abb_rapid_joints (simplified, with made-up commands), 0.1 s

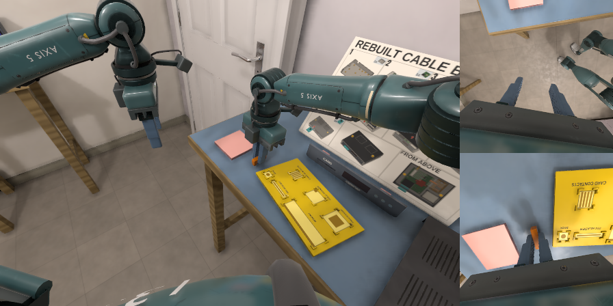R joints 95 -2 -110 57 -74 76 -80, 533 37 24, -1 0 -100, -68 -73 0, 10. L joints 93 58 -79 110 -83 102 -9, 422 258 153, 0 -1 -100, -88 -47 0, 55. Torso joints 404. Base. Camera 109 19 436, 70 17 -69, 23 -97 0
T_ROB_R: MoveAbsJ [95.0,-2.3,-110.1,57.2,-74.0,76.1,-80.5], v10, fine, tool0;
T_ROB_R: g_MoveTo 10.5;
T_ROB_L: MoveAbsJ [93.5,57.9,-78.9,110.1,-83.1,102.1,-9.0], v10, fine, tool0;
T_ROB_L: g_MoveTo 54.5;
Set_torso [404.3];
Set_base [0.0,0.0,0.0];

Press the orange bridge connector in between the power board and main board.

T_ROB_R: MoveAbsJ [98.4,-0.2,-108.8,61.6,-73.0,77.9,-78.1], v200, fine, tool0;
T_ROB_R: g_MoveTo 0.0;
T_ROB_L: MoveAbsJ [93.5,57.9,-78.9,110.1,-83.1,102.1,-8.9], v10, fine, tool0;
Set_base [0.0,0.2,0.0];
